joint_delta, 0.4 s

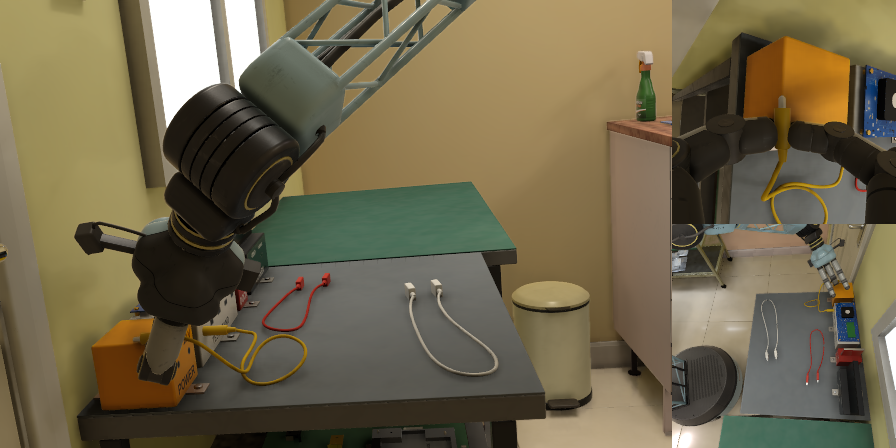R joints -8 90 16 33 111 -63 -37, 1038 36 877, 31 -61 -73, -26 -79 55, 5, tips 0 -16 157, 30 110 169, 0 12 158, -30 104 173. Torso joints 678. Camera 1006 782 1126, -22 -96 -20, -97 24 -10

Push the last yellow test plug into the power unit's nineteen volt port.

R501488496527496504515495t500514492i500491505m500482490r500505496
